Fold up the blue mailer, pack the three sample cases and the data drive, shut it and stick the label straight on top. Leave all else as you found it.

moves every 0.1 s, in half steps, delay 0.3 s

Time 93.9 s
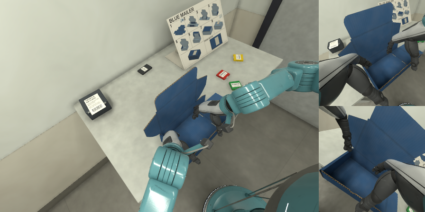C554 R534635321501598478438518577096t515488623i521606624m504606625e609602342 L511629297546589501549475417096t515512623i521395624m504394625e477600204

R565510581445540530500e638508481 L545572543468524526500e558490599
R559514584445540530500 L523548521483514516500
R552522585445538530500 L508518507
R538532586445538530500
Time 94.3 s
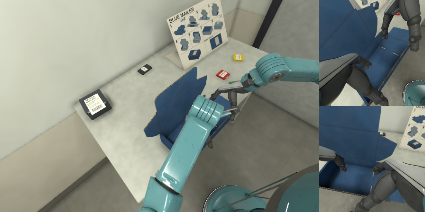C554 R549635335469578445455539580096t515488623i521606624m504606625e642607345 L525639310523592467539460417096t515512623i521395624m504394625e487597240

R524542581448538529500
R512540559461532522500
R500532530475520514500 L500500500500500500500
R494518511489510508500
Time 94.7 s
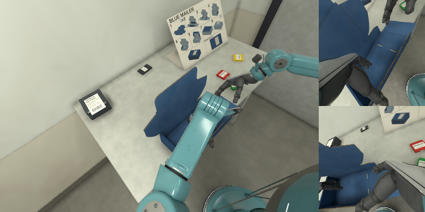C554 R558639353438541434466562571096t515488623i521606624m504606625e663608339 L527643312517591462538458417096t515512623i521395624m504394625e492597247

hold
R498502499500500500500
hold
hold
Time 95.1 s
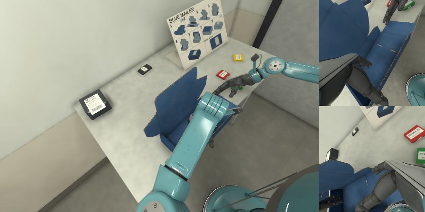C554 R558643360426524437468570564096t515488623i521606624m504606625e664613335 L527643312517591462538458417096t515512623i521395624m504394625e492597246

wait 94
R495502504 L500506500
R470518529495500502500 L499542502
R441534550492500502500 L496578503
R423540529491498504500 L496584503
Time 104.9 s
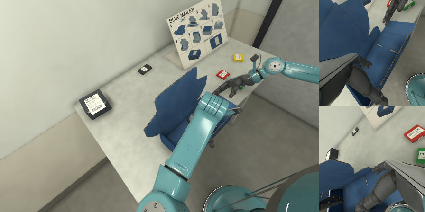C554 R558644360426524437468570564096t515488623i521606624m504606625e664613335 L527643312517591462538458417096t515512623i521395624m504394625e492597246

R431534490492496502500 L496564503500502500500
R480520457 L500538500
R530510437500500500500 L503520499
R538504421
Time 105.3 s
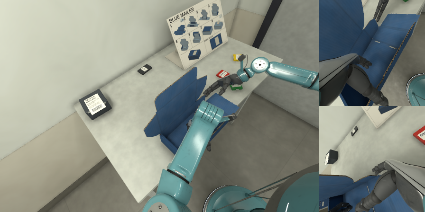C554 R547649366426519435466572560096t515488623i521606624m504606625e648617337 L527656312517591461538458418096t515512623i521395624m504394625e494603245

R514502410 Lm501496501
R476500414 Lt500497501m502495501
R445500429 Lt501496502m502494501
R429500459m499498500 Lt501495502m502493501
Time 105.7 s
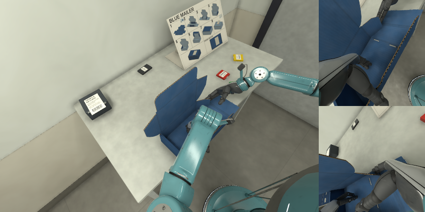C554 R548652354427518434465573559096t515488623i521606624m505607625e654620332 L526660313516592463538460417096t515515622i521395624m503397624e495604245

R431500485
R455500499m500500501 Lt501493502m502492500
R491502504m500501500 Lt501493502
R542502516i500499500 Lt501493502m503491500
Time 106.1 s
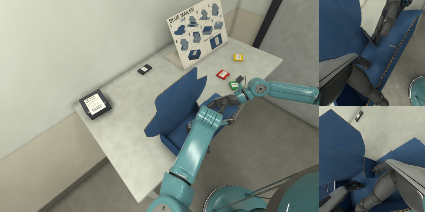C554 R539652339427518434465573559096t515488623i521607624m504606625e651624329 L526660313516592464538460416096t515516622i521395624m503397625e495604245

R581500528 Lm503490500
R595500538 Lt500495501m503490499
R594498540499502502500i500501500e578464503 Lm503489499
R598498525499504502500 Lt499496501
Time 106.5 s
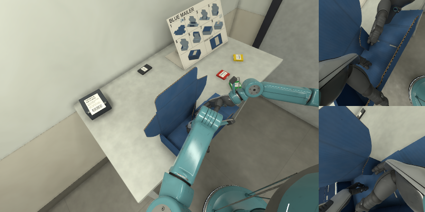C554 R537652339427518434465573559096t515488623i521605624m504607625e649624329 L526660313516592464538461416096t516512623i521395624m504397626e495604244

R603498503500504500500 Lm503488499
R600498475 Lt499498500m503487498
R590500451498500499500
R572502430 Lt500497500m503486498
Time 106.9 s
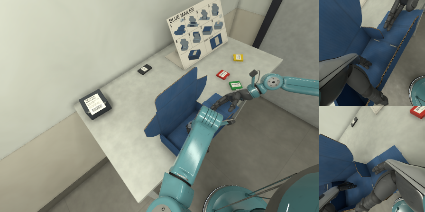C554 R558651346425517436466573559096t515488623i521606624m504607625e667617329 L526660313515592464538461416096t516510623i521395624m504397626e495604244

R547504421
R496506448 Lt500498500m503485497
R446506487 Lm503485497
R420504523 Lm503484497
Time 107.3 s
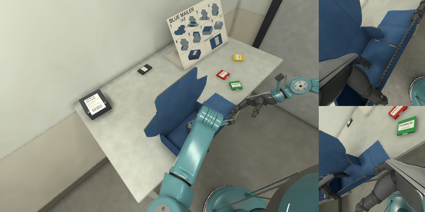C554 R578651336425518437467573560096t515488623i521606624m504607625e686604324 L526660313515592464538461416096t515509623i521395624m504397626e495604244

R417502539500498500500
R413500526500492500500 Lt500499501m503483497
R411500497500482500500i501501500
R428500465500474500500 Lm503482497
